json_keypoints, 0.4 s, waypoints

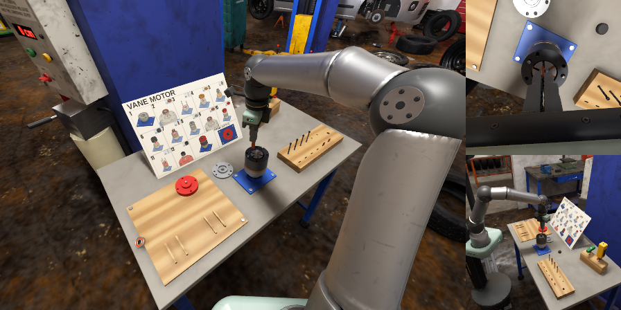R 549 105 192, 0 0 -100, 95 -33 0, 2. Base. Head 2 45. Camera 14 153 645, 70 3 -71, 4 -100 0
{"arm": {"points": [549.8, 105.5, 311.8, 539.1, 108.9, 191.9, 559.9, 101.7, 191.8]}, "base": [0.0, 0.0, 0.000], "head": [0.038, 0.788]}

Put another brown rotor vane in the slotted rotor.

{"arm": {"points": [549.8, 105.5, 291.8, 540.0, 108.6, 171.9, 558.9, 102.1, 171.8]}, "base": [0.0, -0.1, 0.000], "head": [0.035, 0.789]}
